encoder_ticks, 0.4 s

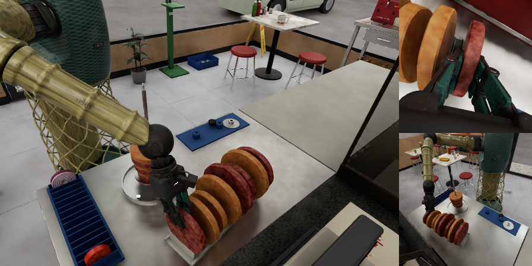R joints 118 47 32 85 -85 -41 52, 891 -499 135, 36 -10 -93, -30 -95 -1, 20. Torso joints 685. Camera 1090 -872 744, -31 73 -60, 90 42 5
3388,2586,2416,3019,1085,1576,2634,20,685

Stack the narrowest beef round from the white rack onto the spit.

3479,2571,2397,3058,1062,1476,2632,12,685
